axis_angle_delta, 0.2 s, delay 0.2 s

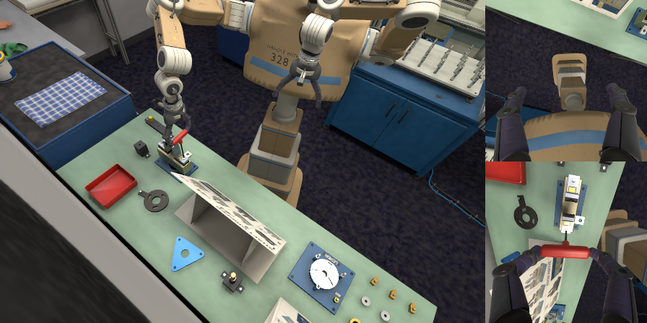R 453 -332 257, 2 0 -100, -97 24 -2, 73, tips 0 -47 146, 0 43 146. L 281 39 416, 0 0 -100, 0 -100 0, 126, tips 0 75 146, 0 -74 147. Base. Camera 989 41 1004, -56 -13 -82, -31 95 6

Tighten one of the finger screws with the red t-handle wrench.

right position: 0.0 -0.1 0.0; rotation: 0.00 0.00 1.00 53.8; gripper: 5.8; thumb: 0.0 3.3 -0.7; index: 0.0 -4.4 -1.4
left position: 0.0 0.0 0.0
base: 0.0 0.0 0.0
